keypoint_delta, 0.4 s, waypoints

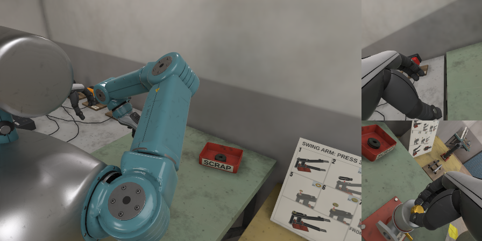R -114 483 699, 1 100 0, 90 0 -44, 16, tips 15 32 124, 21 62 125, 4 63 125. L -347 418 870, 30 95 14, -17 19 -97, 70, tips 16 -4 124, 22 -89 125, 4 -89 125. Base. Camera 1460, 0 47 88, 100 -1 0

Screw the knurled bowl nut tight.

R501500500492500490507500507t500497500i500502500m500502500 L500500500499500500501500500t500501500i500500500m500500500 B500501500
